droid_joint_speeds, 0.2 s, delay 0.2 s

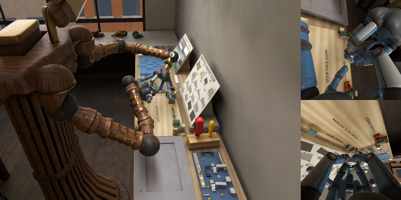R joints 2 52 -84 120 19 -87 8, 472 321 201, 46 53 -71, -21 84 50, 23, tips 0 -19 179, 20 0 179, 0 23 179, -23 -1 180. L joints 71 78 -95 99 123 -102 80, 494 344 220, -54 -50 -68, -44 -53 73, 31, tips 0 25 163, 146 0 158, 0 -25 163, -146 0 158. Torso joints 401. Base. Camera 408 -1020 1097, 4 82 -57, 100 -6 -1

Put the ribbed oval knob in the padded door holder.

[0.00, 0.00, 0.00, 0.00, 0.00, 0.00, 0.00, 0.96, 0.000, 0.000, 0.000, 0.000, 0.000, 0.000, 0.000, 0.000, 0.000, 0.000, 0.000, 0.000, 0.00, -0.02, -0.02, 0.04, -0.02, 0.03, 0.02, 0.84, 0.000, 0.000, 0.000, 0.000, 0.000, 0.000, 0.000, 0.000, 0.000, 0.000, 0.000, 0.000, 0.000, 0.000, 0.000, 0.00]
